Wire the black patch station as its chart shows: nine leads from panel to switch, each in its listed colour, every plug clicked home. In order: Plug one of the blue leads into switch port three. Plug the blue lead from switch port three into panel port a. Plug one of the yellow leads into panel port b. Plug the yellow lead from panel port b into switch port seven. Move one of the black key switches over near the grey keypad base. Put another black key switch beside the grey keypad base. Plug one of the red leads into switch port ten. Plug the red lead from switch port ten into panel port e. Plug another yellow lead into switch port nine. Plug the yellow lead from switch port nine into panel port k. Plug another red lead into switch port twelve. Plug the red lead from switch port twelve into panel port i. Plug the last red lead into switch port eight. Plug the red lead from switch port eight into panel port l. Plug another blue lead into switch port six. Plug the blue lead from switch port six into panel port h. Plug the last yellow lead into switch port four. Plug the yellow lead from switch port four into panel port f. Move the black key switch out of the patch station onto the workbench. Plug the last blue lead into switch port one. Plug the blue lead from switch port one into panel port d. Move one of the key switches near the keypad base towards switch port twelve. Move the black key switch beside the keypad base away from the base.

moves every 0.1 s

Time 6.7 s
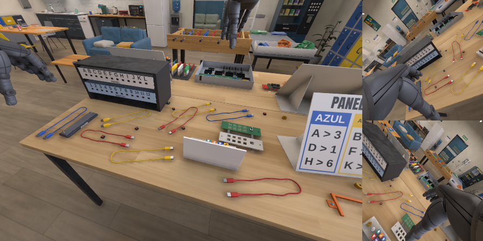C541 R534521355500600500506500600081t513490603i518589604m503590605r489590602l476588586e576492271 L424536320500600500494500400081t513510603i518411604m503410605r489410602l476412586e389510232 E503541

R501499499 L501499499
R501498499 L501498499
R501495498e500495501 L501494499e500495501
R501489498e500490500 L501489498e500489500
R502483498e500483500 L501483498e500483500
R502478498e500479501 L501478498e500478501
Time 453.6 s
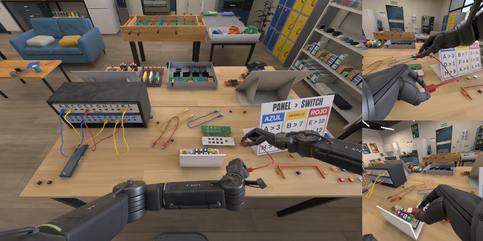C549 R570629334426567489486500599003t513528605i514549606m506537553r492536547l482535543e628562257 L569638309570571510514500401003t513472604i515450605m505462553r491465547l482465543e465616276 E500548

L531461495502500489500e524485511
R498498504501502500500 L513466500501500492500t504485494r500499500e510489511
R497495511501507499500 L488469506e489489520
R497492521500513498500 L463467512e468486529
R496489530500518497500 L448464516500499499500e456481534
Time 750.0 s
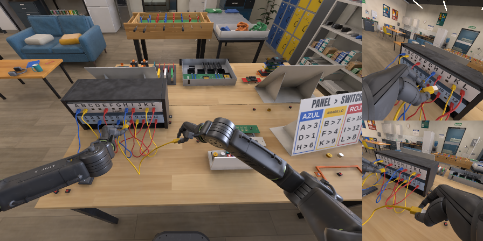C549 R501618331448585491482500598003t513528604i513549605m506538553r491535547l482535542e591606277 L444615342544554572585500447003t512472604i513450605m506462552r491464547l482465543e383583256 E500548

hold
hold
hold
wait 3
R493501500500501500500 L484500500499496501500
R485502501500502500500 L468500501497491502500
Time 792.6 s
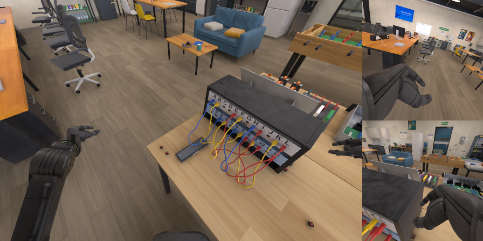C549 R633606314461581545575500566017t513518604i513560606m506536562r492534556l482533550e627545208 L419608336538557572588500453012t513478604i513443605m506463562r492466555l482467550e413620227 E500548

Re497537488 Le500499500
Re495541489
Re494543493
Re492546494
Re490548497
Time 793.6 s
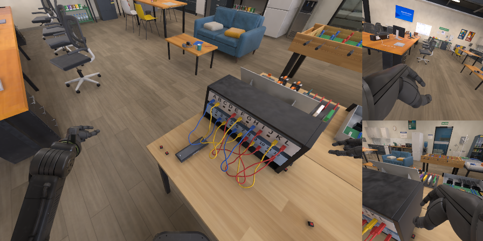C549 R633606314461581545575500566017t513518604i513560606m506536562r492534556l482533550e618586206 L419608336538557573588500453012t513478604i513443605m506463562r492466555l482467550e413620227 E500548

hold
hold
hold
hold
R498489500501497500500
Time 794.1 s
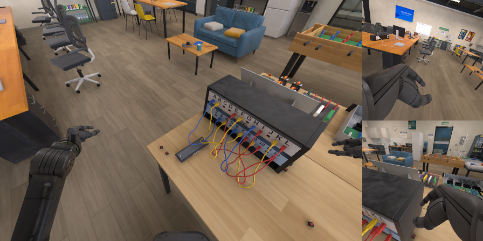C549 R633606314461581544575500566017t513518604i513560606m506536562r492534556l482533550e615592208 L419608336538557573588500453012t513478604i513443605m506463562r492466555l482467550e413620227 E500548

R495477501501494501500
R492464502502491502500e509490508
R490457503502489502500e511489511
R490454503503488502500e512488514
R490456503502488502500
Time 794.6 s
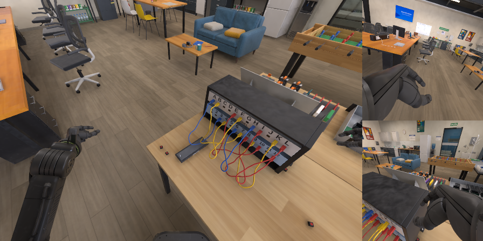C549 R630592315454579541566500575017t513518604i513560606m506536562r492534556l482533550e619588211 L419608336538557573588500453012t513478604i513443605m506463562r492466555l482467550e413620227 E500548

R491462502502489502500
R493469501502491502500e511480506
R495480500
R497490500
R499497499500499501500
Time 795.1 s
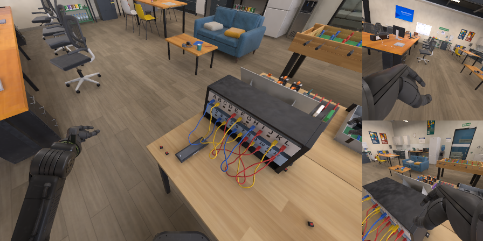C549 R627580316448577537557499582017t513518604i513560606m506536562r492534556l482533550e623581214 L419608336538557573588500453012t513478604i513443605m506463562r492466555l482467550e413620227 E500548

hold
hold
hold
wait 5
R500499499
R501498498500500499500
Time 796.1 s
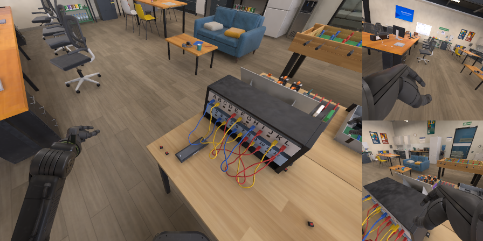C549 R627580315447576537557500582017t513518604i513560606m506536562r492534556l482533550e624581214 L419608336538557573588500453012t513478604i513443605m506463562r492466555l482467550e413620227 E500548

R502496497500501498500
R503493496499501497500e503490496
R505490496499501495500e504486495
R506487495499501494500e505482495
R507484495499501492500e505480495
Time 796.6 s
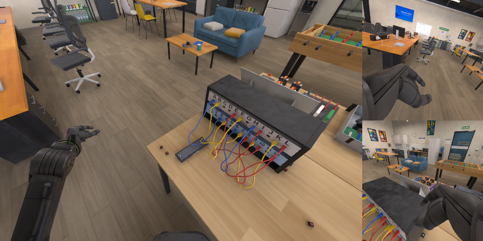C549 R630576314452580536558497582017t513518604i513560606m506536562r492534556l482533550e625577213 L419608336538557573588500453012t513478604i513443605m506463562r492466555l482467550e413620227 E500548

R507481496498501491500e506476496
R505478498498500490500e507472498
R503476500498499489500e507470500
R499474504498498488500e507468502
R494473507498497488500e507466507
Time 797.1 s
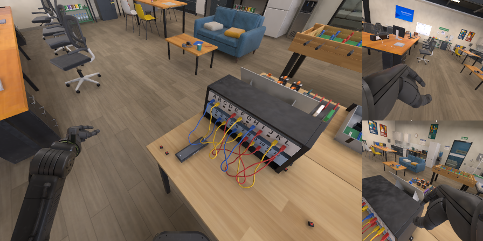C549 R632566314466588533556491582017t513518604i513560606m506536562r492534556l482533550e628565212 L419608336538557573588500453012t513478604i513443605m506463562r492466555l482467550e413620227 E500548

R489473512498495488500e507466510
R483474516498494488500e507466515
R477476520498492489500e506468520 Le500500500
R471479524499490490500e505472525
R466484526499488492500e504476528
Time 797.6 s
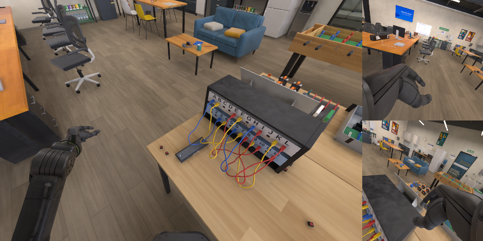C549 R624557322478594527544485588017t513518604i513560606m506536562r492534556l482533550e630550220 L419608336538557573589500453012t513478604i513443605m506463562r492466555l482467550e414620227 E500548

R461488528499487494500e504482530
R457494528500487497500e502486533
R454499527500487499500e502495534
R454505525500487502500e500501534
R456508522500487505500e500509532
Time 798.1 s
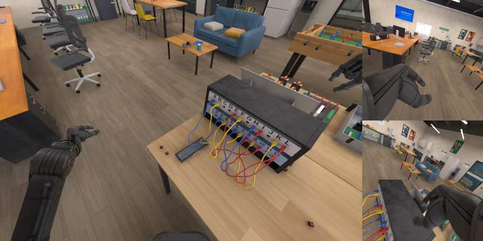C549 R605555334476595521525485596017t513518604i513560606m506536562r492534556l482533550e632545234 L419608336538557573589500453012t513478604i513443605m506463562r492466555l482467550e413620227 E500548

R459512518500488507500
R464514513500490510500e500520524
R471516509500492511500e500514513
R479517505500495513500e500504502
R487517502500497514500e498536507 Le501499500
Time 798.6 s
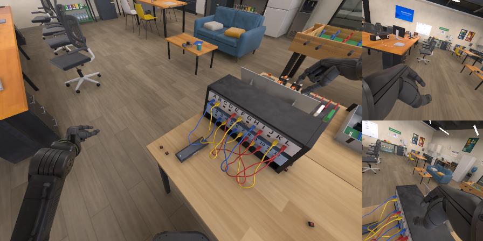C549 R591562340459590517515488598017t513518604i513560606m506536562r492534556l482533550e632551243 L419608336538557573588500453012t513478604i513443605m506463562r492466555l482467550e413620226 E500548

R495519498500500514500e497548503
R507522494500503515500e496556496
R521526489499508516500e495552484
R529524485499510514500e495540475
R529519483499510511500e496525472
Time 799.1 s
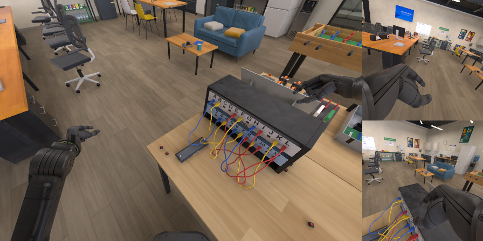C549 R595571337443580520523492597017t513518604i513560606m506536562r492534556l482533550e630569240 L419608335538557572588500453012t513478604i513443605m506463562r492466555l482467550e413620226 E500548

R531518481499511509500e496518470
R533516479498511507500e496514469
R535515478498512505500e495511469
R535512476498512503500e495507469
R534510475498512502500e495503469
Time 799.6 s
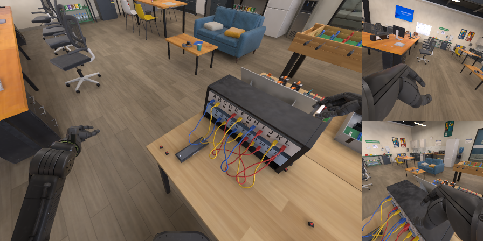C549 R610577329440574529540497592017t513518604i513560606m506536562r492534556l482533550e628576227 L419608336538557572588500453012t513478604i513443605m506463562r492466555l482467550e413620227 E500548

R533507474498511501500e495499471
R530505475498510500500e495497473
R526503477498509499500e496494477
R522502480498508498500e496495479
R518501483498507498500e497494483
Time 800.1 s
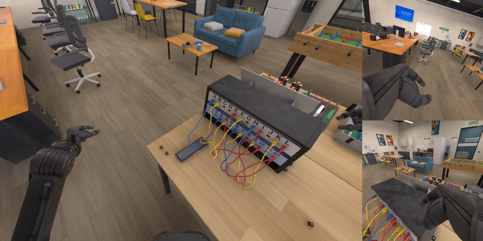C549 R623580319445575535553499585017t513518604i513560606m506536562r492534556l482533550e626576215 L419608336538557573588500453012t513478604i513443605m506463562r492466555l482467550e414620227 E500548

R515500486498505499500e498494487
R511499489499504499500e498496491
R506499493e499497495
R502499496
hold
